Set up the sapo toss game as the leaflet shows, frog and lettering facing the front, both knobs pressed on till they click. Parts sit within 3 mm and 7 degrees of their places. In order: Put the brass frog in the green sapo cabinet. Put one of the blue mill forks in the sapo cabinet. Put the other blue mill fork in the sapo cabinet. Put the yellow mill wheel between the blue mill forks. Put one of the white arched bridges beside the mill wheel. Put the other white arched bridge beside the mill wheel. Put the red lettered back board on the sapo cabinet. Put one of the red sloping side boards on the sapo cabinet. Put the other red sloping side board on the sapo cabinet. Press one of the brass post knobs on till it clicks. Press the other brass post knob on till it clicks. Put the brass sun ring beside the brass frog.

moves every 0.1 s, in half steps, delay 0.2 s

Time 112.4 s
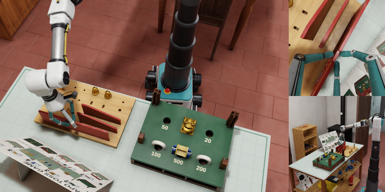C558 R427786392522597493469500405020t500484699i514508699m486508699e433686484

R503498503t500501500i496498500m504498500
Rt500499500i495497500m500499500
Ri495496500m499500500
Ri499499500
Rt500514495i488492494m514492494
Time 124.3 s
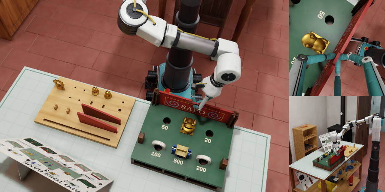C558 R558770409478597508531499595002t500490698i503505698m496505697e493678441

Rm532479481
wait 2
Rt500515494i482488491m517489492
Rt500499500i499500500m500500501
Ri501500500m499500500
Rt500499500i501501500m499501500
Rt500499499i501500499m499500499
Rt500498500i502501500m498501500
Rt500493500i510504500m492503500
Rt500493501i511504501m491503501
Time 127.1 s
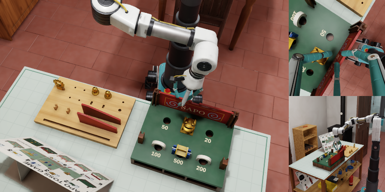C558 R539757406488599505530499595028t500480699i518510699m482510700e468670446

R358504491493500480500e379486598
R359508494493500480500e390488601
R357512493493500480500
R357514493493500480500
R357516493491500477500
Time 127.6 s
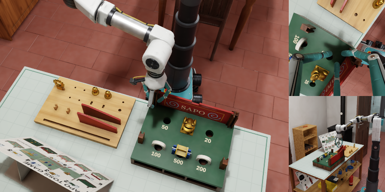C558 R511758404503600500530499595028t500480699i518510699m482510700e442668464

R360518492491500477500
R359524494491500479500
R360528492491502479500
R361534494493502480500e469496556
R364540493493500480500e479498542
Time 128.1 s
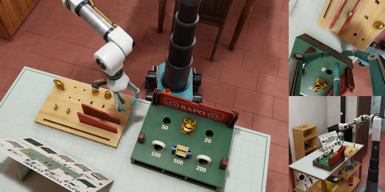C558 R483762402519598495530499595028t500480699i518510699m482510700e427667483

R374550493492500482500
R390560493492500484500
R417560496493500488500
R445552499496500493500
R471532499
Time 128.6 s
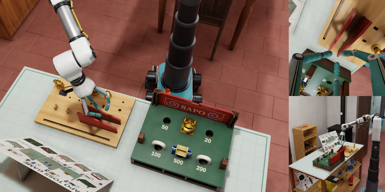C558 R457771399532594490530499595028t500480699i518510699m482510700e423667491

hold
R500504502
hold
hold
hold
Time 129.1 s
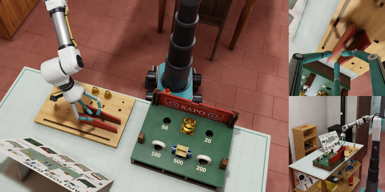C558 R450778399536593489530500595028t500480699i518510699m482510700e424671491

R506508501500502500500
R506520501
R508530502
R508536500t500503500i498499500m502498500
R508536500t500505500i497498500m504497500
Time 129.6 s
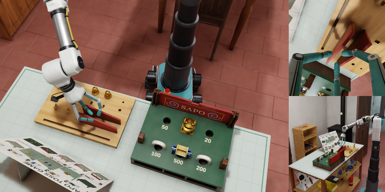C558 R450781399536593489531500595028t500480699i518510699m482510700e424671491

R508534500t500505500i497498500m504497500
R506522501t500505500i497498500m504498500
Rt500505500i497499500m504498500
Rt500505500i497499500m504498500
Rt500501500i497498501m504497500
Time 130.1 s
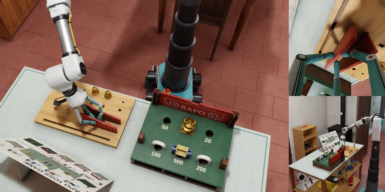C558 R451787398536593489531500595016t500487699i514507699m487507700e426675488

R503498503t500499500i497498501m505497500
Ri496497500m505496500
Ri495497499m501499499
Ri495497499
Ri495497500
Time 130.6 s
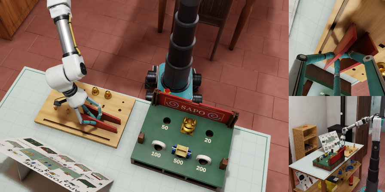C558 R451788398536593488531500595009t500486700i509505700m493505700e426675488

Ri496497500
Rt500503499i499498499m501499500
Rt500511496i489492494m511493495
Rt500520492i479486488m521487489
Rt500525490i473483485m526484486
hold
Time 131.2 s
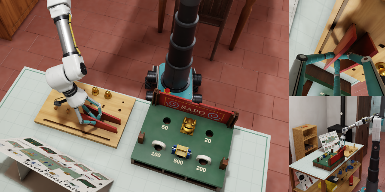C558 R451788398536593488531500595005t500487700i504504699m494504699e426675488

Rt500523491m525484487
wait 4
R501486502
R501476502
R501464502i474483485
R503458503
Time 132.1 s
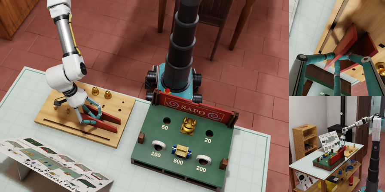C558 R451787398536593488531500595002t500489699i503504699m496504698e426675488

R501456502e492480506
R504458501e493480502
R504470501
hold
hold
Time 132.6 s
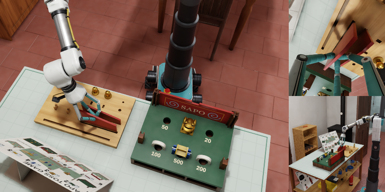C558 R451780398536593488531500595002t500489699i503504699m496504698e424672490

hold
hold
R503476503
R505450503500502500500
R516418504500504500500
R526396504500510500500
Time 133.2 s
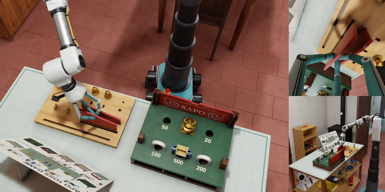C558 R452778398536593488531500595002t500489699i503504699m496504698e424670491

R536394505500522500500
R544404505500536500500
R548422508500546500500
R550434506500550500500
R550444506500550500500e487476526
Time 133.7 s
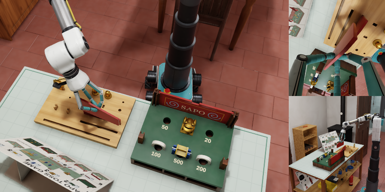C558 R457759398533593483544500590002t500489699i503504699m496504698e420664497

R552450507500552500500e491482520
R552456507500552500500
R554460507500552498500
R556462506500552498500
R556466506500552500500
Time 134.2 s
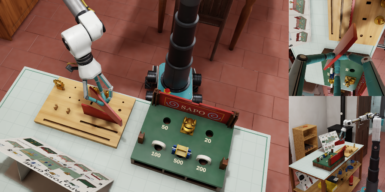C558 R466749399525593473572501569002t500489699i503504699m496504698e417660502

R557468504500552500500
R559470504500552500500
R559474504500552500500
R561476505500552500500
R563478505500552500500
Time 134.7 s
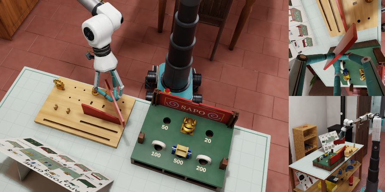C558 R476743399514593466592500539002t500489699i503504699m496504698e418661501

R563478503500552502500
R567480504500552502500
R571482503500552502500
R575486504500552500500e543520428
R581488504500550500500e550520422
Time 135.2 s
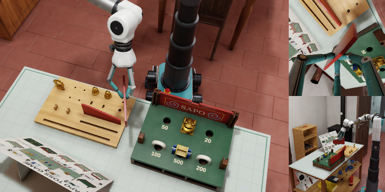C558 R487739399501593464600501504002t500489699i503504699m496504698e422664491

R592494502500546502500
R600504504500538502500
R592518504500526502500
R573528504
R547530503
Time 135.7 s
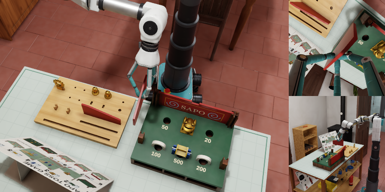C558 R503739400489593465596502473002t500489699i503504699m496504698e433670475

R524526504
R509518504
hold
hold
hold
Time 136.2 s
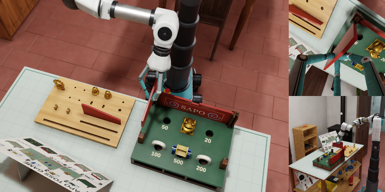C558 R511744400487593466595502469002t500489699i503504699m496504698e440675468

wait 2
R502502500
R500506500498498500500
R500512500
R500514500
R501516502
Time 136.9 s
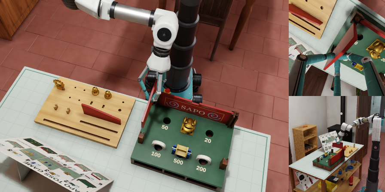C558 R510745400487593465595502469002t500489699i503504699m496504698e440675469

R503520503
R505528503
R503534503
R503534503
R503528503
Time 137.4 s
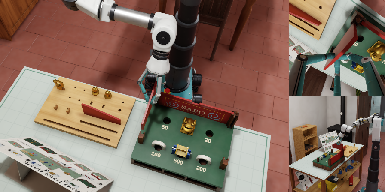C558 R510750400488593465595501470002t500489699i503504699m496504698e440677470

R503518505
hold
hold
hold
hold
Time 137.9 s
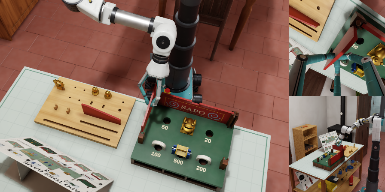C558 R511755400488593465595501470002t500489699i503504699m496504698e441680470

hold
R501502502
R503504503502500500500
R503510503
R504514501e500500500
R504522501e500502502
R501526502
R501536502
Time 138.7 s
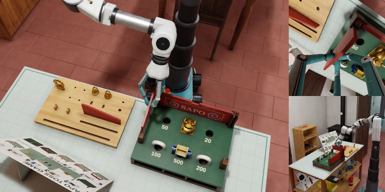C558 R511757400488593466595502470002t500489699i503504699m496504698e441681470

R501544502
R502548500
R504548501
R504544501
R501538502
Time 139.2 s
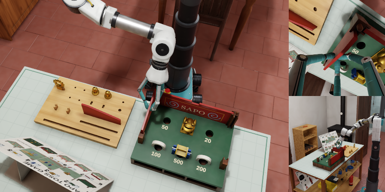C558 R510764400488593466595502470002t500489699i503504699m496504698e442683471

R501524502
hold
hold
hold
Rt500512496i487491494m513492494
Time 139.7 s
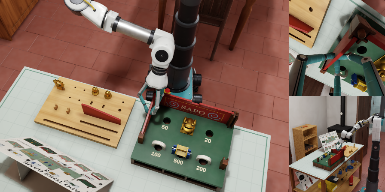C558 R511771400488593466595502470002t500489699i503504699m496504698e444687471

Rt500501500i500500501m501500500
Rt500499500i501500500m499500500
Rt500499500i501500500m499500500
Rt500498499i501500499m499500499
Rt500498499i502501499m498501499
Rt500492500i511505500m492504501
Rt500494501i512505501m492504502
Rt500497501i508503501m493503502
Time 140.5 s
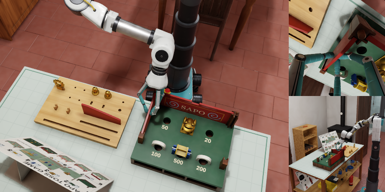C558 R511772400488593466595502470009t500485698i506506699m493506698e444687471

Rt500501500
Rm498500500
Rt500501500
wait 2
R503478505
R504460509t500499500i501500500m499501500
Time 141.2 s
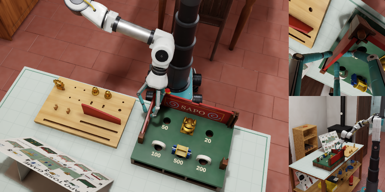C558 R511772400488593466595502470026t500481699i516510700m483509700e444687471

R501438513500498502500
R492432517502494500500
R473440516504482501500
R453456515506470500500e443446539
R439474514509460498500
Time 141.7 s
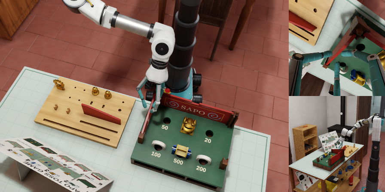C558 R510763402488593466596502472028t500480699i517510700m482510700e442684472

R434486510509454498500
R434498510509452498500
R434504510509450498500
R434508510507450498500
R434508508505450497500
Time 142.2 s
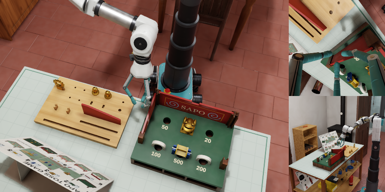C558 R498759404498595469600502500028t500480699i517510700m482510700e430674481

R434510508503450495500
R434512508503450495500
R436514509501450494500
R436514509499450496500
R436516509497450495500
